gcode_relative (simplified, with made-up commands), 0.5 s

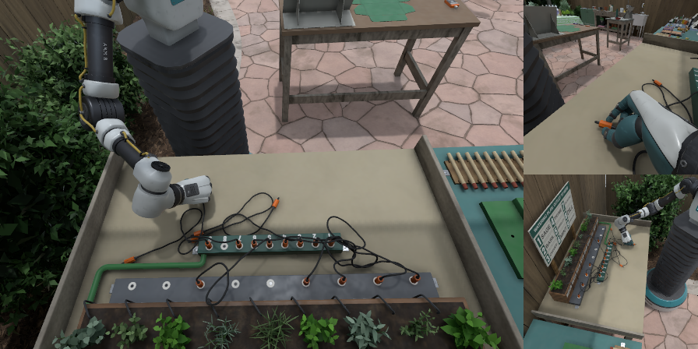R 350 -313 33, -44 31 -84, 58 81 -1, 2, tips 15 34 124, 16 59 126, 7 44 69, -10 40 61, -21 40 55. Base. Camera 818 -522 758, -39 41 -83, 77 64 -4

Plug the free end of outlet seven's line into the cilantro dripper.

G91 G1 X-42.1 Y5.6 Z21.2 A-3.2 B-4.6 C4.8 S0.5
M100 (middle) 0.1 0.1 -2.8
M100 (ring) 0.0 0.0 -0.9
M100 (little) 0.0 0.6 -1.4
